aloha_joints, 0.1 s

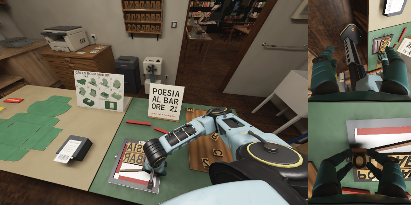R joints 51 42 -92 135 50 -91 40, 247 -94 65, 0 -1 -100, 59 81 -1, 31, tips 18 -23 130, 19 23 131, -19 23 131, -19 -24 131. L joints 94 119 -71 117 -57 109 -36, 246 433 349, 0 -39 -92, 72 -64 27, 112, tips 19 66 131, 19 -66 131, -19 -66 131, -19 66 131. Torso joints 801. Base. Camera 126 -33 654, 65 -30 -70, -42 -91 0
[1.649, 2.069, -1.243, 2.046, -0.992, 1.910, -0.622, 1.00, 0.019, 0.066, 0.131, 0.019, -0.066, 0.131, -0.019, -0.066, 0.131, -0.019, 0.066, 0.131, 0.898, 0.734, -1.610, 2.364, 0.871, -1.593, 0.699, 0.28, 0.018, -0.023, 0.130, 0.019, 0.023, 0.131, -0.019, 0.023, 0.131, -0.019, -0.024, 0.131, 0.801, 0.000, 0.000, 0.000]

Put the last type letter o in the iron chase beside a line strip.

[1.650, 2.071, -1.241, 2.048, -0.989, 1.912, -0.619, 1.00, 0.019, 0.066, 0.131, 0.019, -0.066, 0.131, -0.019, -0.066, 0.131, -0.019, 0.066, 0.131, 0.878, 0.562, -1.643, 2.302, 0.844, -1.633, 0.772, 0.14, 0.018, -0.014, 0.128, 0.019, 0.009, 0.127, -0.019, 0.008, 0.126, -0.019, -0.008, 0.126, 0.800, 0.000, 0.000, 0.000]
